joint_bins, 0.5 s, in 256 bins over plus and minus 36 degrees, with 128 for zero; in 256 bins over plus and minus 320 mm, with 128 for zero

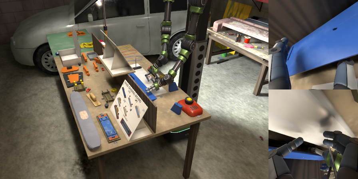R joints -56 11 55 -52 -62 -45, 426 137 23, 31 31 -90, -71 70 0, 48, tips 0 -33 130, 12 32 131, -12 32 131. L joints 19 3 47 81 -39 -48, 571 284 42, 97 10 -21, -6 -77 -64, 126, tips 0 72 147, 12 -74 146, -12 -74 147. Torso joints 838. Base. Camera 1313 1790 1154, -33 -77 -54, -92 40 -1

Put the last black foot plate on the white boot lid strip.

128 128 129 128 128 128 97 128 128 128 128 128 128 128 128 128 150 131 134 94 108 152 254 128 129 127 128 128 128 128 128 128 128 128 128 128
